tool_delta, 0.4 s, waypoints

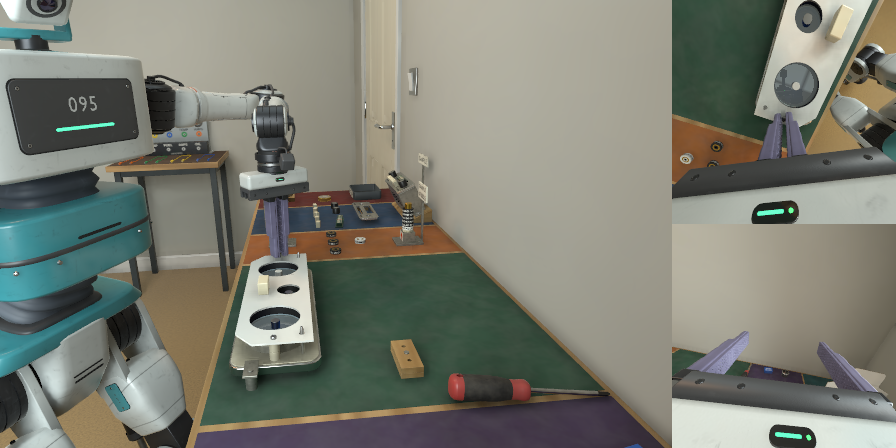R -205 -101 328, 100 7 6, 6 -11 -99, 128. L -126 325 888, 0 100 0, -83 0 -55, 8. Base. Camera 395, -1 29 96, 100 3 0

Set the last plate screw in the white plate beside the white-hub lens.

R500500500 L500499502500500500515 B500500500
